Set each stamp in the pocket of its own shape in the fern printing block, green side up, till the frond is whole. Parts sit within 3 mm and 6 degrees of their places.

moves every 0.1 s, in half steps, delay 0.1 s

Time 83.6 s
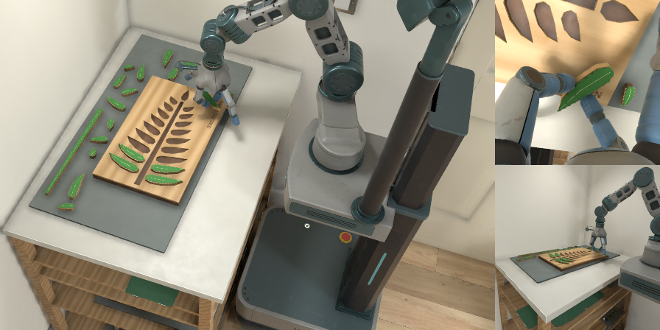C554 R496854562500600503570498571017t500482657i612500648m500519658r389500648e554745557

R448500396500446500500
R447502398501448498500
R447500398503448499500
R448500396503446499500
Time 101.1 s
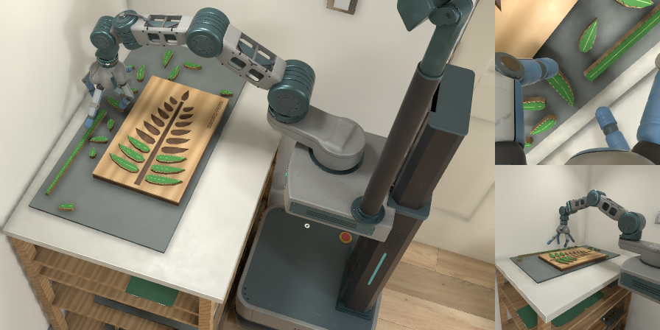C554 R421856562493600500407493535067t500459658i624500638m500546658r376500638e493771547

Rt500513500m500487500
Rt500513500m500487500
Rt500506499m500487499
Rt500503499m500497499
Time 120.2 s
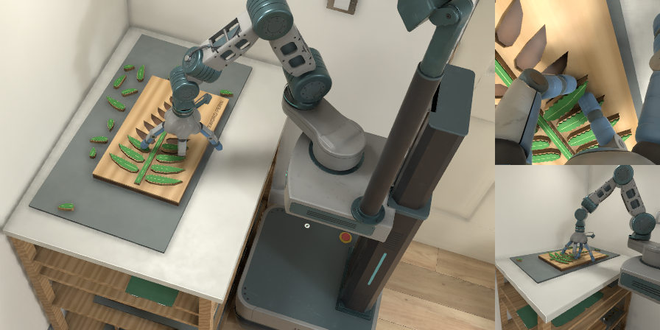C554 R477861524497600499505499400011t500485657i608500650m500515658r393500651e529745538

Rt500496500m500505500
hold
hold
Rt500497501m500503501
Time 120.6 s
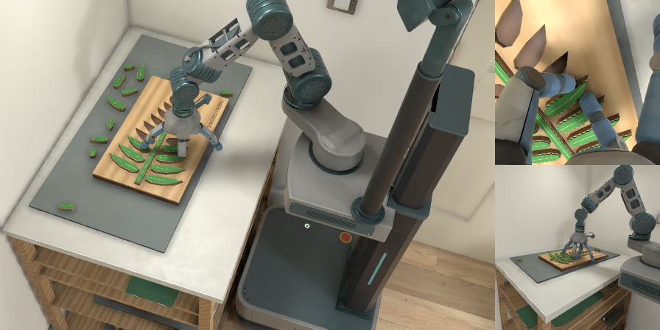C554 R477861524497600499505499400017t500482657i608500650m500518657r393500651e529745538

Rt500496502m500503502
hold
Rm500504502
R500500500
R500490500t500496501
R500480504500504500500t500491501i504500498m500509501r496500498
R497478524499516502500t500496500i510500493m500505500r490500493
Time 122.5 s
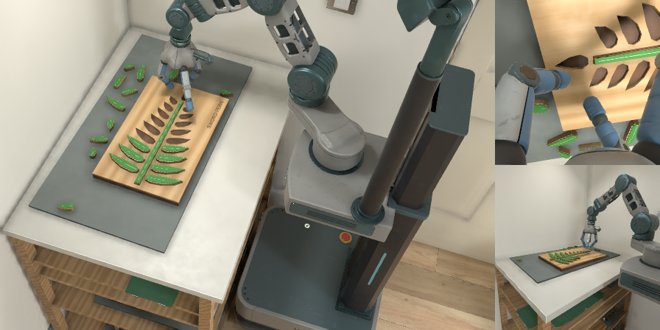C554 R471854583497600492403495475029t500476657i624500639m500524658r376500638e529749565

R491510604496568495500
R491514581498554496500
R493512554499536497500
R496506526501518498500
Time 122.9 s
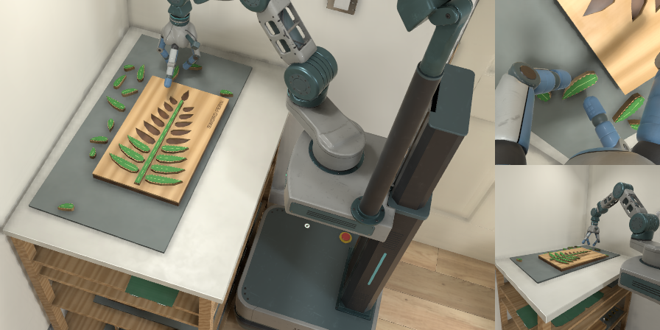C554 R469856605497599490404500527029t500476657i624500639m500524658r376500638e524758577

hold
hold
hold
hold
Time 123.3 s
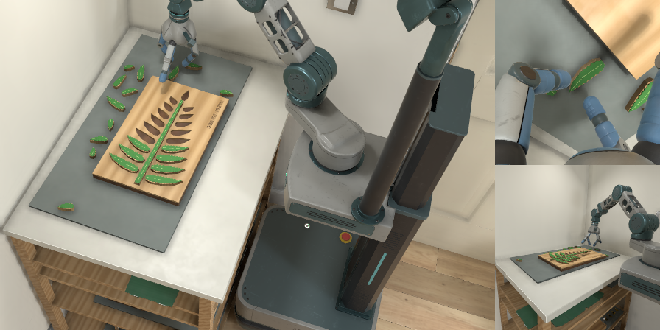C554 R469856607497599490405500532029t500476657i624500639m500524658r376500638e524759577

R492518498
R486536496
R488544497
R497540498e493520512
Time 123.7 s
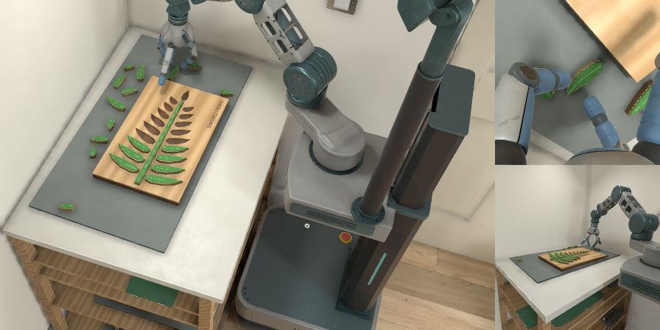C554 R468860607497599490405500531029t500476657i624500639m500524658r376500638e522761578

R501530498
R502518501
R500510500
hold
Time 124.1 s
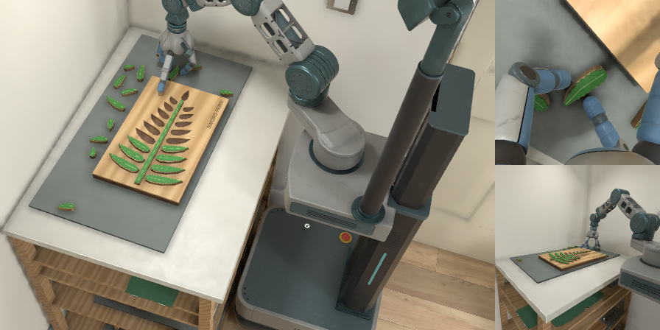C554 R467866607497599490405500531029t500476657i624500639m500524658r376500638e521764580

hold
Rt500505500m500494500
hold
Rt500505500m500494500
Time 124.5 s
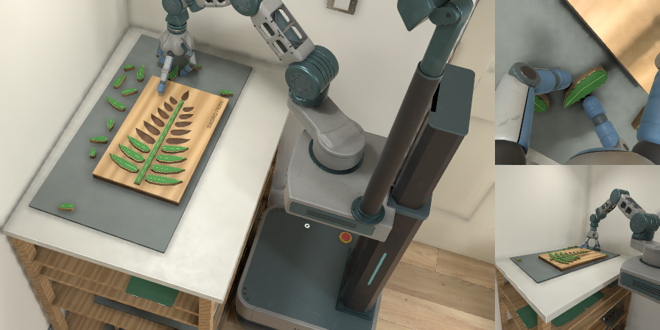C554 R467867607497599490405500531026t500477658i624500639m500522658r376500638e521764580

Rt500505500m500494500
Rt500505500m500494500
Rt500501499m500497498
R500498500t500502498i498500501m500495497r503500502
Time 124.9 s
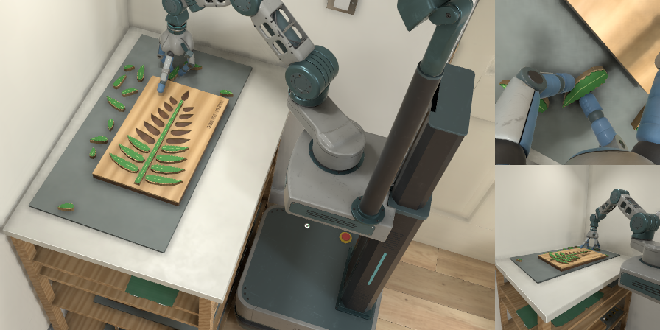C554 R467867607497600491405500531015t500483658i624500639m500517659r376500638e521764580

R498492499i497500503r504500504
R498480499t500505499i495500504m500494498r506500505
R500468500i493500505r506500505
R502458501
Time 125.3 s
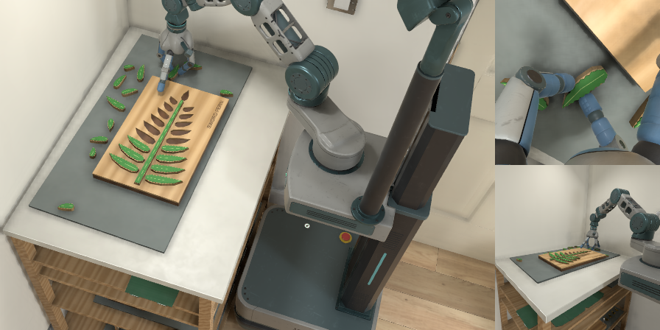C554 R467865607497600491405500531015t500483658i621500641m500516658r380500641e521763579

R500456500i496500503r504500503
R500462500
R500478500
hold
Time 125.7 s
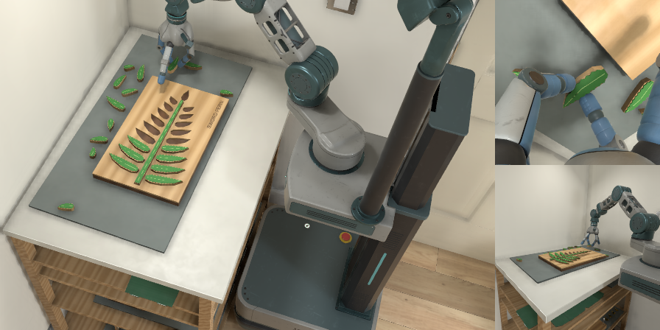C554 R467856607497600491405500531014t500484658i615500645m500517658r385500645e523760578

hold
hold
R503496476500510500500
R506494448500522500500
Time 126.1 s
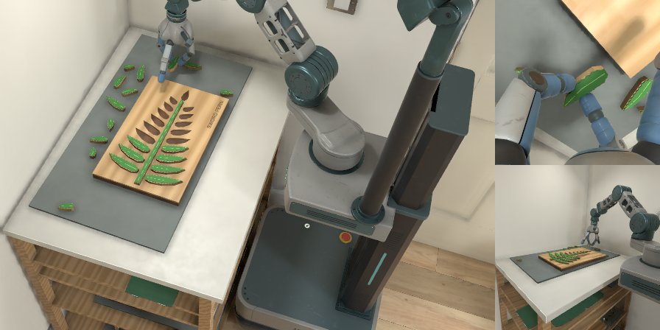C554 R467855607497599490405500532014t500484658i614500646m500517658r385500646e523759578

R509492412502534501500
R512492391502544501500
R516494381503548499500
R517498379503550499500
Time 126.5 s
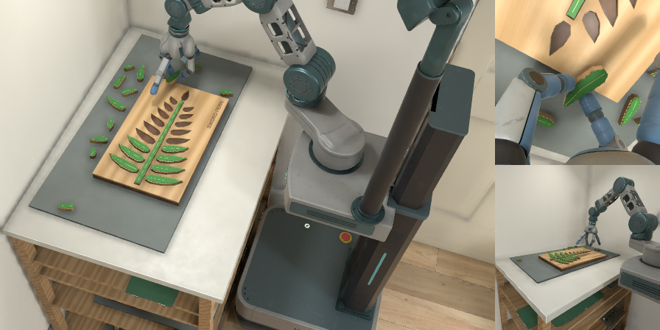C554 R469854587494600493418499557014t500484658i614500646m500517658r385500646e527751568

R517500379502550501500
R517500379499550502500
R517498379499550502500
R514500380499550502500
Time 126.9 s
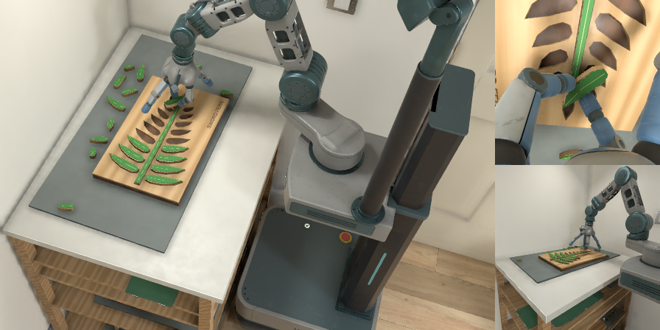C554 R473854562491600497444497583014t500484658i614500646m500517658r385500646e531743552

R514504384501548503500
R514506392498544503500
R511506416498534503500e508494460
R508506444499522502500e503498476
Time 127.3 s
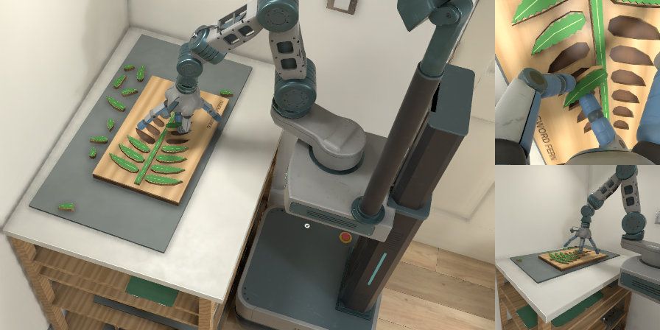C554 R475855538488599500474497597014t500484658i614500646m500517658r385500646e534739538

R505504473500512500500
hold
hold
hold
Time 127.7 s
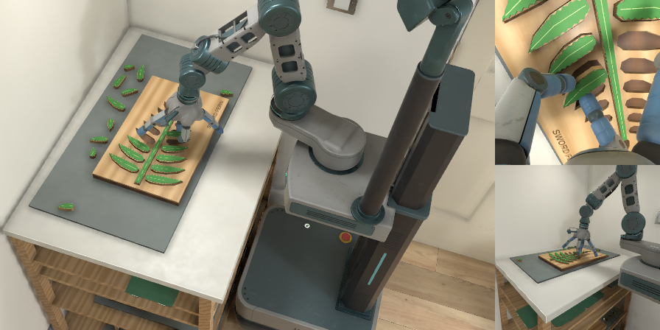C554 R476856533488599502482496598014t500484658i614500646m500517658r385500646e534739534

hold
hold
R500514500499500502500
R500526500496500502500
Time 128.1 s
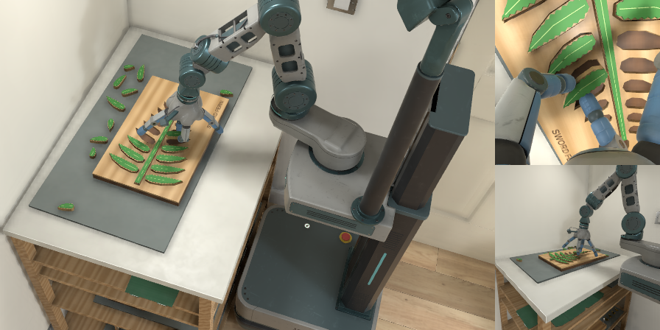C554 R476856533487599501482496598014t500484658i614500646m500517658r385500646e534739535

R502526501
R502516501
R501510498
R500506500
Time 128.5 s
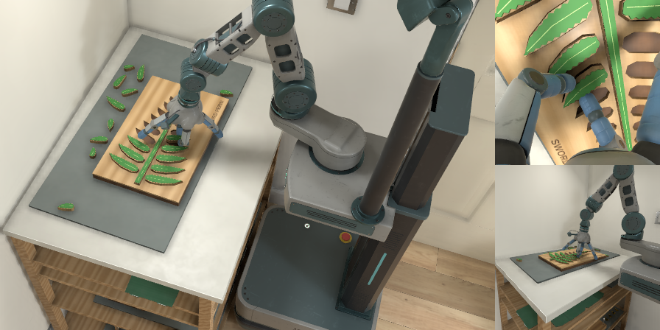C554 R476860533487599500482498598014t500484658i614500646m500517658r385500646e531740535

R500504500
Rt500502499m500495498
R499504502t500501499m500498499
Rt500499500m500501500
Rt500497500m500504500
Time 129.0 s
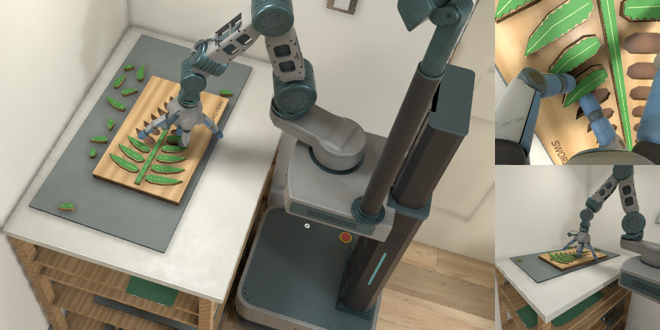C554 R476861533487599500482498598014t500483658i614500646m500517658r385500646e530740535

Rt500495500m500505500
hold
Rt500496501m500504501
hold
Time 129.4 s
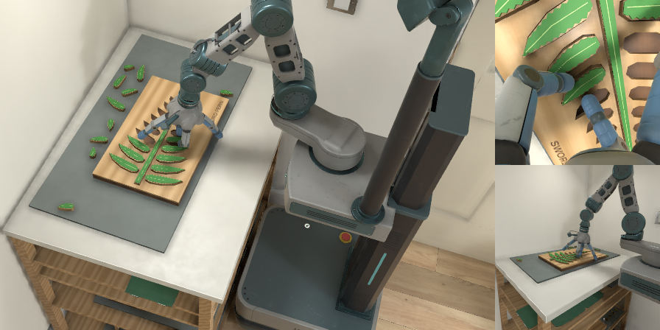C554 R476861533486599500482498598021t500481657i614500646m500521658r385500646e530740535

R500500500t500496502m500501500
R500486500
R502474504t500496502
R503474525501504498500t500499500i501500500r499500500
R505484554499508497500t500502499i505500497m500499499r495500497
